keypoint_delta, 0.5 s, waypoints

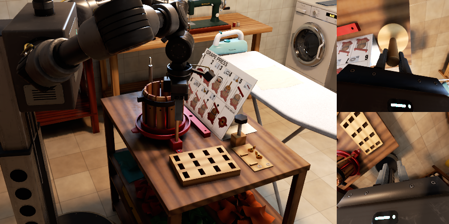R 35 532 917, 0 100 0, -1 0 -100, 25. L 65 714 1761, 0 100 0, 1 0 100, 29. Base. Camera 1681, 0 50 87, 100 -1 0

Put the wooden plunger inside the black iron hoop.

R499500499500500500500500500 L477396471500501471500501530 B500500500
